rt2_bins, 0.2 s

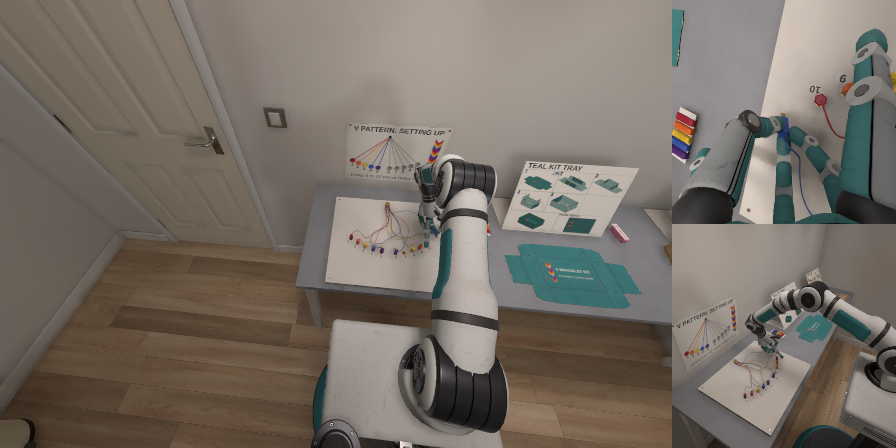R 628 -161 865, -36 -36 -86, 60 62 -51, 9, tips 0 -12 145, 104 -34 137, 7 10 146, -8 10 146, -98 -32 140. Base. Camera 18 194 1703, 58 6 -81, 10 -100 0

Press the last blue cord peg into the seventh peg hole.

0 117 142 142 147 112 119 247 128 132 125 125 129 130 126 126 125 130 125 125 132 129 130 128 128 128
